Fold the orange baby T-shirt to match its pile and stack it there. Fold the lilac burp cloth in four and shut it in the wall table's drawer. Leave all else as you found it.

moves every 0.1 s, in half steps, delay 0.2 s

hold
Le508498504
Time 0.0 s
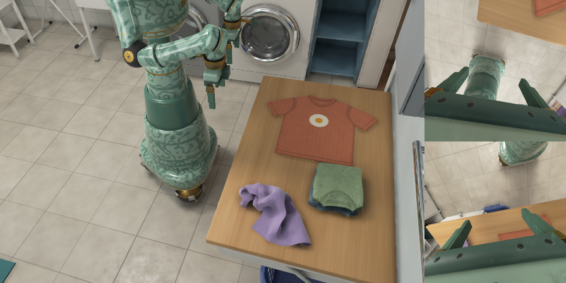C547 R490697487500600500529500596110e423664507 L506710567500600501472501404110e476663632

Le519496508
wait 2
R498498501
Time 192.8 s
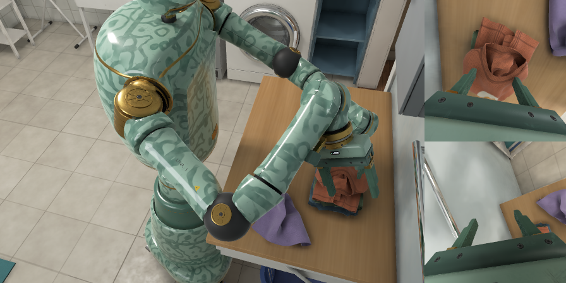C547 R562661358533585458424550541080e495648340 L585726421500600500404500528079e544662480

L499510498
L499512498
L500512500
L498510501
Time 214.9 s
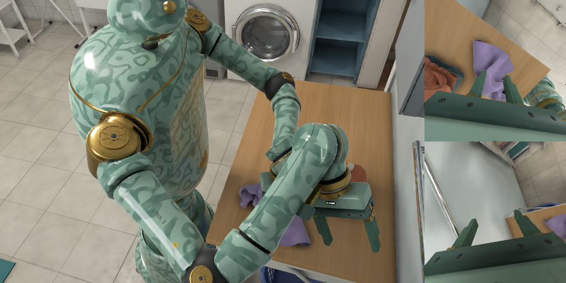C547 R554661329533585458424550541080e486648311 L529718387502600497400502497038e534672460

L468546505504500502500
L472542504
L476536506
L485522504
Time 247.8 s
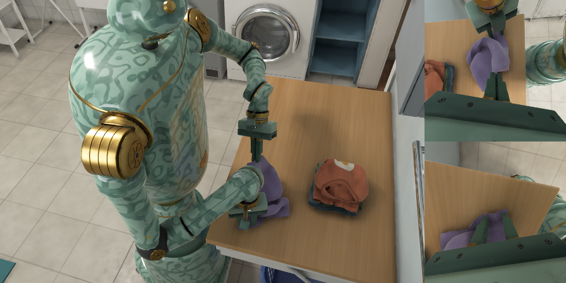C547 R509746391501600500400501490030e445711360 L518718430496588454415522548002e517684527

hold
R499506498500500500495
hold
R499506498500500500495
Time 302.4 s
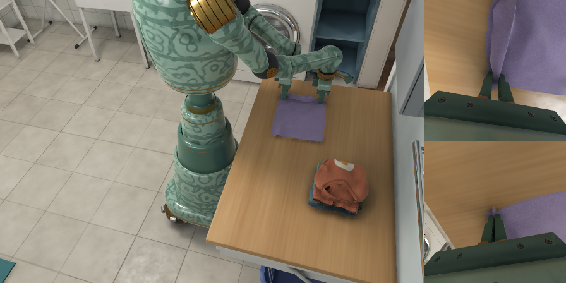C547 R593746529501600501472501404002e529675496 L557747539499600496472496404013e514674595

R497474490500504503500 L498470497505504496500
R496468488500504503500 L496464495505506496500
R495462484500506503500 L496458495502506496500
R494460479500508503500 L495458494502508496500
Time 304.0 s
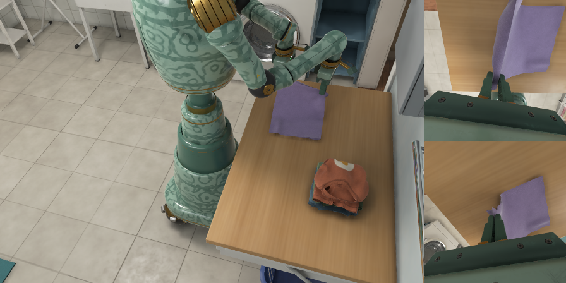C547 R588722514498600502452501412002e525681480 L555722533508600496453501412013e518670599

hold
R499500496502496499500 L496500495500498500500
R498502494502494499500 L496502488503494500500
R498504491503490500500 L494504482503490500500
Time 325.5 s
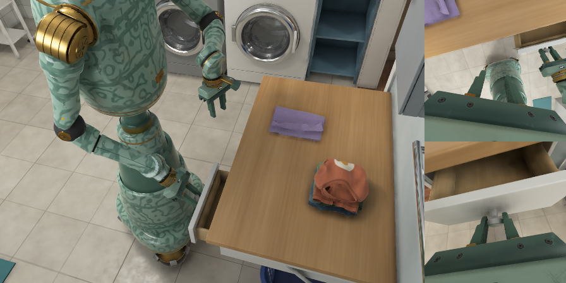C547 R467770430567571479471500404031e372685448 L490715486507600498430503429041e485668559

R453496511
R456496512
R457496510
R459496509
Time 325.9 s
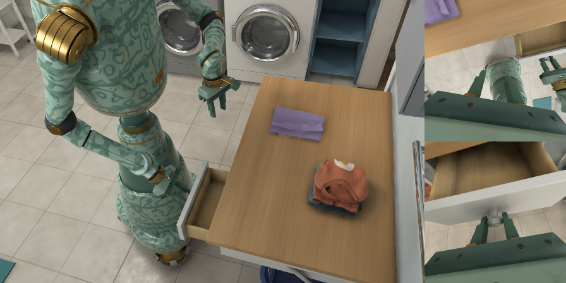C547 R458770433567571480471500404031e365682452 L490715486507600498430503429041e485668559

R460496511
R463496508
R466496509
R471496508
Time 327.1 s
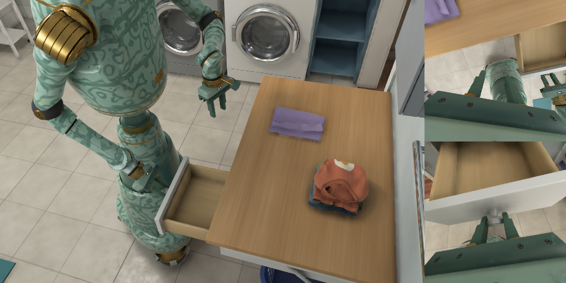C547 R441770439567571480471500404031e357676461 L490715486507600498430503429041e485668559

hold
R493496501
R490496503
R487496503
R485496504
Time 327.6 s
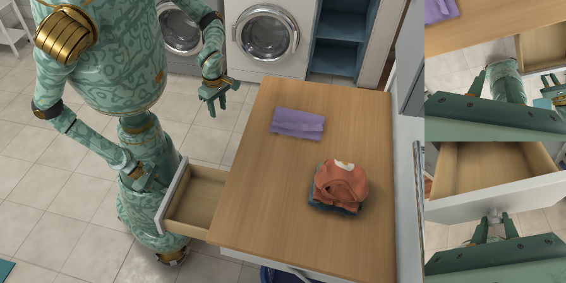C547 R440770439567571480471500404031e356676461 L490715486507600498430503429041e485668559

R485496504
R485496504
R487496503
R487496503
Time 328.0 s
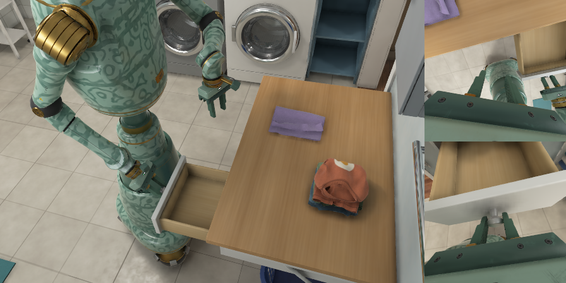C547 R438770440567571480471500404031e355675463 L490715486507600498430503429041e485668559

R487496503
R485496504
R485496504
R485496504
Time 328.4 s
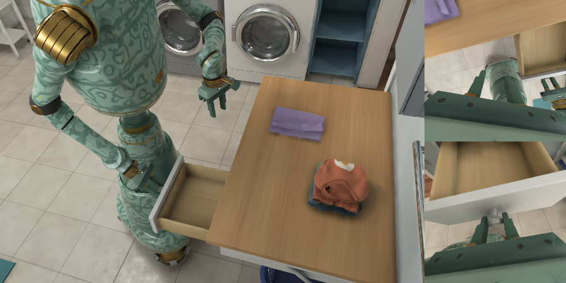C547 R436770440567571480471500404031e355674464 L490715486507600498430503429041e485668559

R487496503
R487496503
R485496504
R485496504
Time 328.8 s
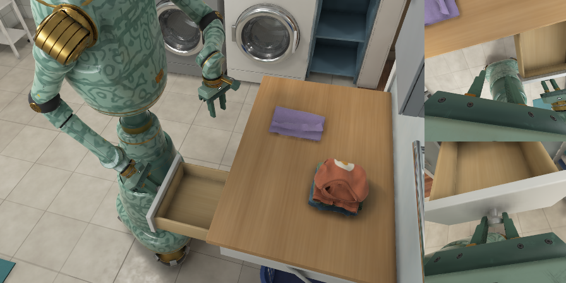C547 R433770441567571480471500404031e354673466 L490715486507600498430503429041e485668559

R485496504
R485496504
R485496504
R487496503
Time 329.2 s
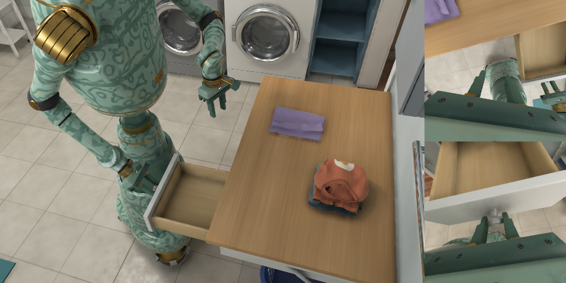C547 R431770442567571480471500404031e353672467 L490715486507600498430503429041e485668559

R487496503
R485496504
R485496504
R485496504
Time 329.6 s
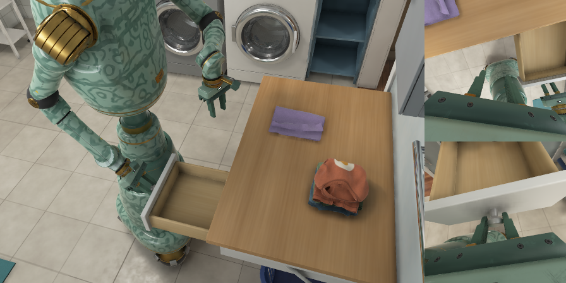C547 R428770443567571480471500404031e353671469 L490715486507600498430503429041e485668559

R485496504
R485496504
R487496503
R487496503
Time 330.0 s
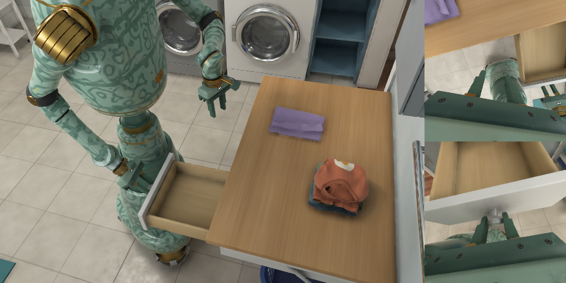C547 R426770444567571480471500404031e352670470 L490715486507600498430503429041e485668559

hold
hold
hold
R500500500
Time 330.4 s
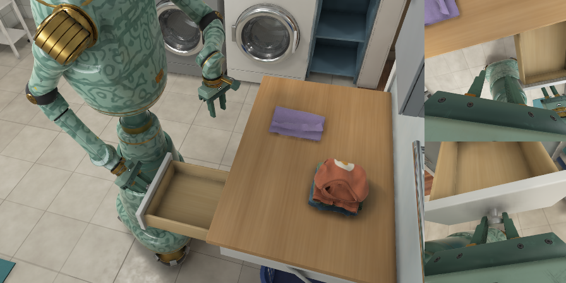C547 R425770444567571480471500404031e352669471 L490715486507600498430503429041e485668559

hold
hold
hold
R500500500500500500524
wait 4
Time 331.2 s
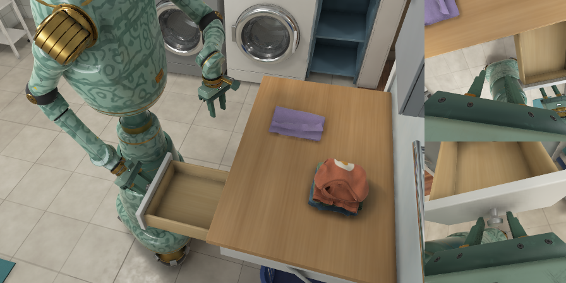C547 R424770444567571480471500404055e352669471 L489715486507600498430503429041e485668559

hold
R484484505
R467470510
R463464511
R472464509
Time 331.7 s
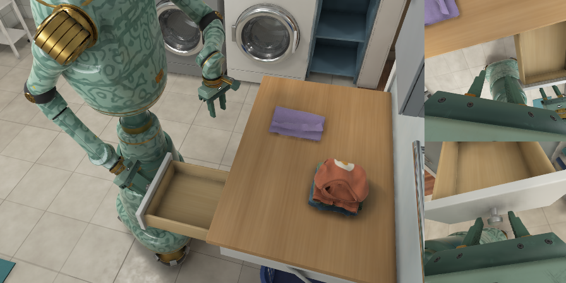C547 R421767445567571480471500404055e349666472 L490715486507600498430503429041e485668559

R484462505
R493458501
R501450492
R505444484
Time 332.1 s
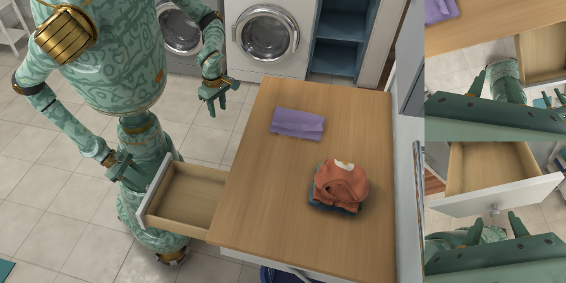C547 R417759446567571480471500404055e342659472 L490715486507600498430503429041e485668559

R508438478
R513436475
R519438475
R524444479
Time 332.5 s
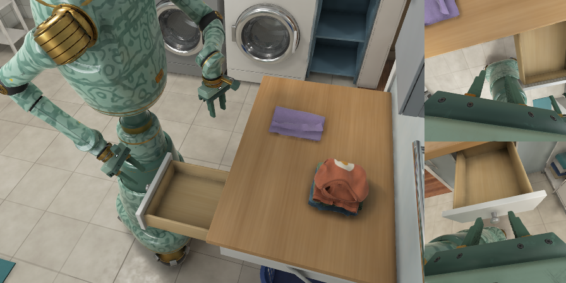C547 R419746442567571480471500404055e334653463 L489715486507600498430503429041e485668559

R535452483504502505500
R545460486509506511500e502516415 L499500498
R557464486511508514500e521534403 L499502496
R567464486511508517500e538548405 L499504496
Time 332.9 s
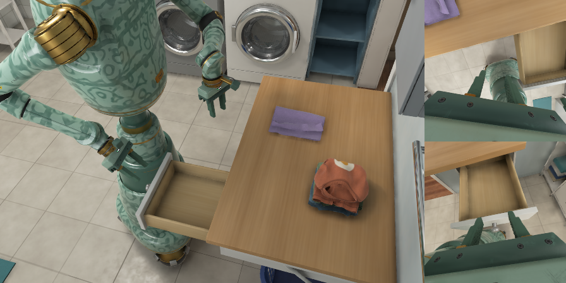C547 R425736438564574480469501405055e331652448 L489715486507600498430503429041e485669559

R579466484512508519500 L498506494
R586470484512508519497 L497506492
R593474483512508519500 L497506492
R596478484512508519497 L497506490
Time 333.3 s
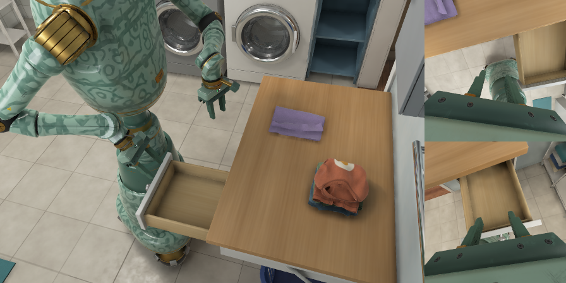C547 R442729434553583483463505407054e343665431 L489716485507600498430503429041e484669557

R595480485512508519500 L496508488
R589486487512510519500 L496508488500500500503
R583492489510510520500 L496510488
R578496493510512520500 L495510486
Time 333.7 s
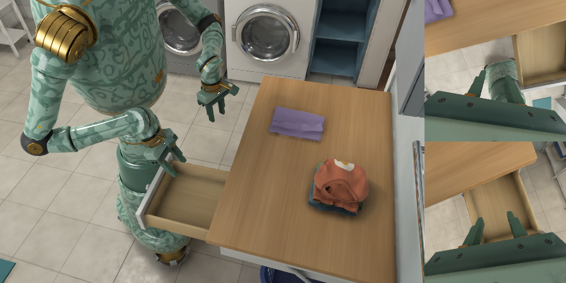C547 R462725431541590487456507410051e368680423 L488718482507600498430503429044e484670555

R573498496510514520500e616524496 L492510483498500501500
R570500502510514520497e610520518 L490512480
R566500507510512520500e607518536 L486514475498498501500
R564502511510512520500e600510541 L485514474
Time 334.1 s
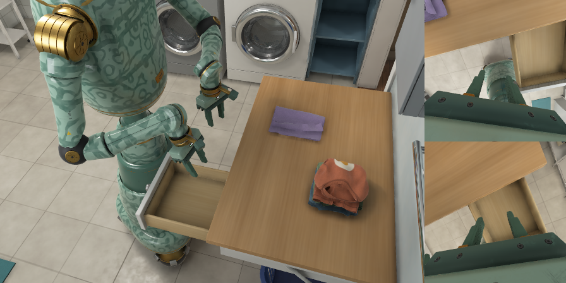C547 R478724430526596491447507415048e392686423 L487720479506600498430503429044e482670552

R558504513509512518500e592500527 L485514474498500501500
R555504515508512517500 L485514474498500501500
R552504515507510515500 L485514474
R551504516505510514497e573484522 L484514472498500501500
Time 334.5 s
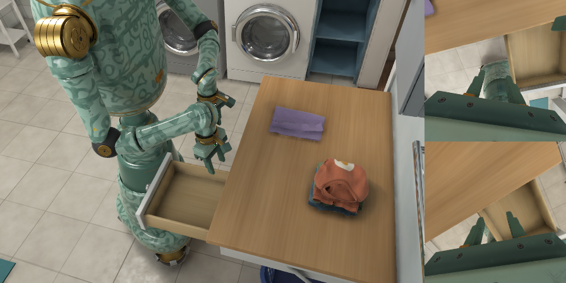C547 R490725433512599497440504420048e413686429 L484724473505600497430502428044e479672547

R548506516505510514500 L482514473498500501500
R543508517507510512500 L484512477
R542508515506508511500e560480529 L484512477498498501500
R538508513505508509500e555480535 L487512477
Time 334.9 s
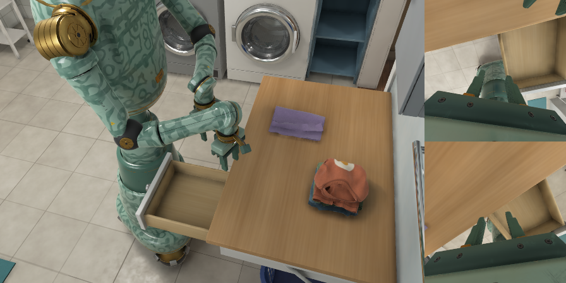C547 R501727437501600501434501425045e428682433 L481727468504600497431501428044e477672541

R523504510502504506500e534486524 L491508485
R508500504501502502500e512496509
Re500500503
hold
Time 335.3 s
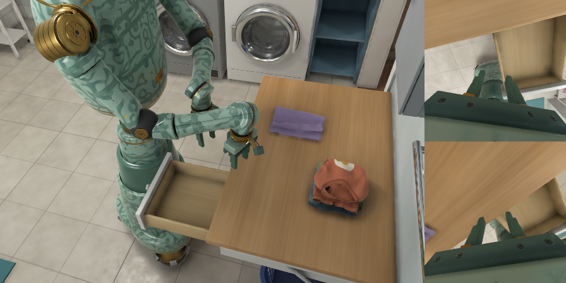C547 R506728439496600503431500427045e435679438 L479729464504600497431500427044e475672538

B500501501
B503509505
B507523512
B510538520
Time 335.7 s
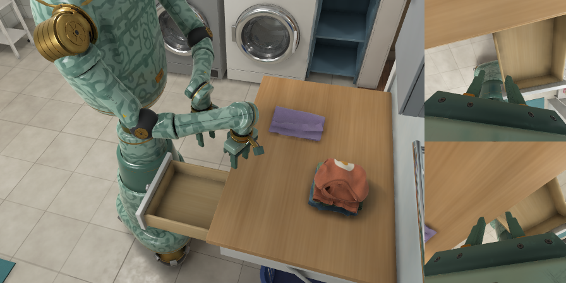C547 R507728440497600504431500427045e436679440 L479729466504600497432500427044e476672540

B512548525
B513551527
B512545524
L498498497 B509534518
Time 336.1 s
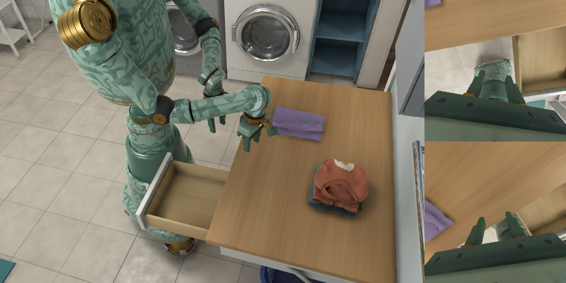C547 R521728464496600503436500423045e450679458 L492729488504600497437500423044e483672561

B505519510
B503506505
B504499505
B508497509
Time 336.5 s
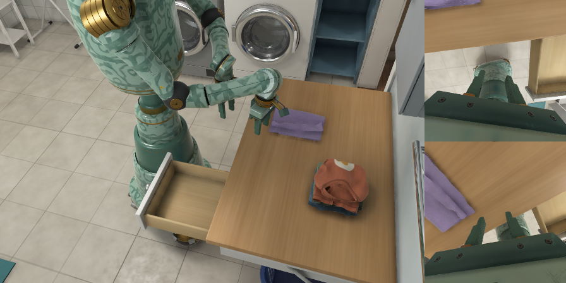C547 R528728476496600503439500421045e457679468 L498728499504600496440500420044e486672572

B513497514
B517496519
B520495523
B522494525
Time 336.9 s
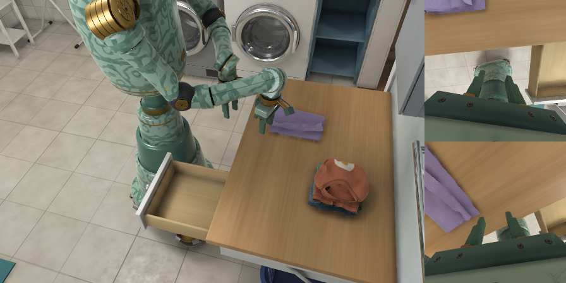C547 R534728478496600503442500418045e464679467 L504728500504600497443500418044e489672572

B525494528
B528493531
B530493534
B530493534
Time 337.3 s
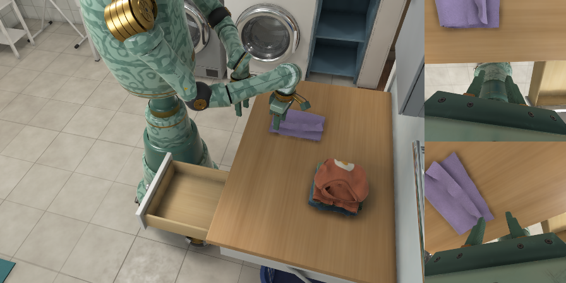C547 R548728483496600502449500414045e479679467 L516728502505600497450500414044e495672573

B530493534
B531493535
B530493534
B528494531
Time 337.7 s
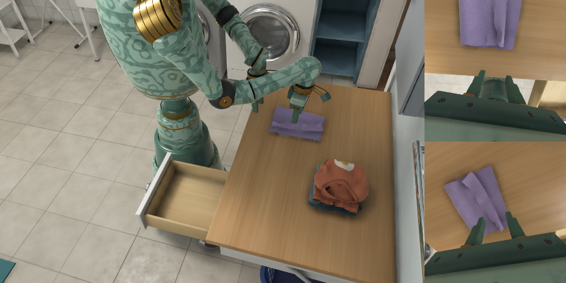C547 R565728491496600502458500409045e498679468 L530728507505600498459500409044e503672576

B526494529
B524494527
B521495524
B517496520
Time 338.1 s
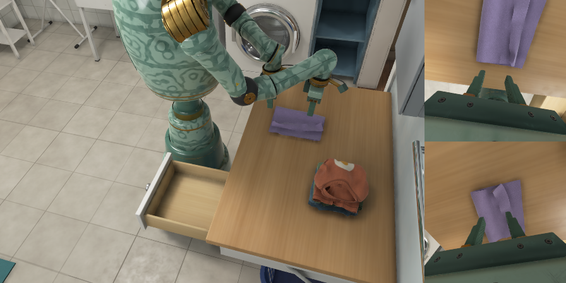C547 R578728500495600502466500406045e514679471 L543729513505600498467500406044e509672578

B513497515
B510498511
B506499506
hold
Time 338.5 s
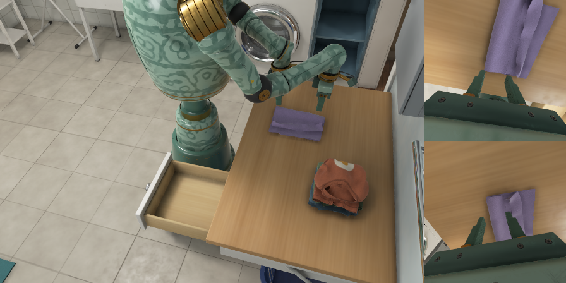C547 R585728505495600501471500404045e522679473 L549729516505600499471500404044e513672580

hold
hold
R500508503 L501508504
R502520506497500500500 L503520508500500503500
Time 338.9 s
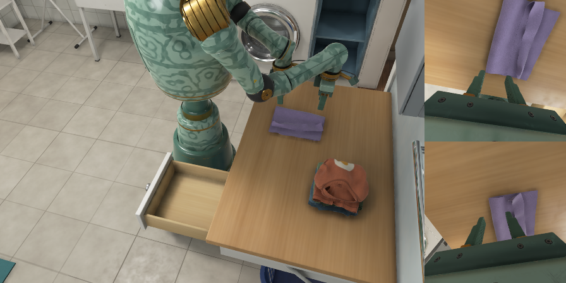C547 R586728505495600501471500404045e523679473 L550728516505600499471500404044e513672580

R502528506496500498500 L503528510498500504500
R502532506495500496497 L503532510496500505497
R499538506 L503538510496500505500
R499540506498500497500 L502540506
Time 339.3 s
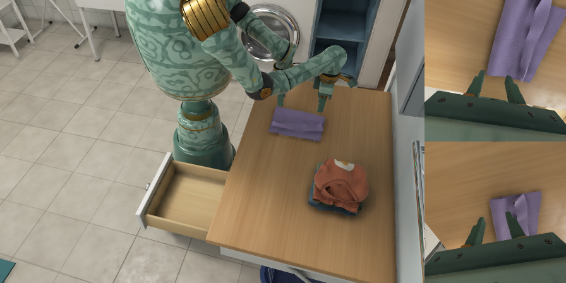C547 R586733506496600499471498404042e522679476 L551734518502600497471498404042e512673581

R501538502496500495500 L501538504497500502500
R501536502 L500536503497500502500
R500530503496500498500 L501532502497500502500
R498524501 L500524500
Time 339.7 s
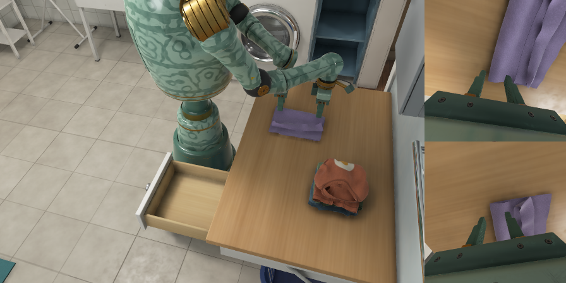C547 R587742507498600497471496404042e521679480 L551742519500600495472496404041e511674580

R500512500 L498512501498500501500
L498504501
hold
hold
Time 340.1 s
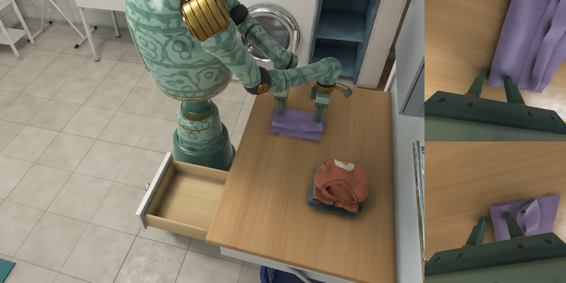C547 R587745507498600495471495404042e521678481 L551746519498600494472494404041e510674579

hold
R499502498 L500500500
L500502500
R500502500 L499502498
R500502500 L499502498
R498504501 L500502500
